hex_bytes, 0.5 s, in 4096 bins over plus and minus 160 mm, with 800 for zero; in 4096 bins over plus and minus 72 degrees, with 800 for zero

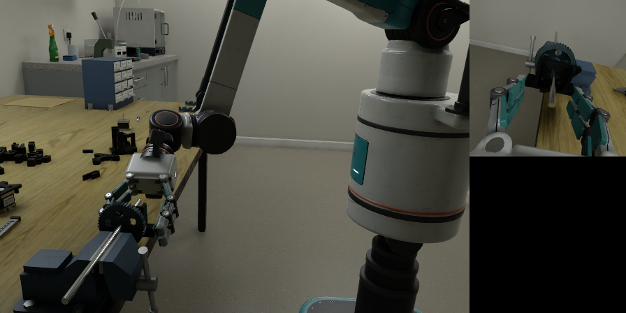R -153 307 569, -6 44 -90, -100 3 8, 81. Camera 362, 1 30 96, 100 -4 0

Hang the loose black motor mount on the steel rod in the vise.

80C80085680380F8012CB
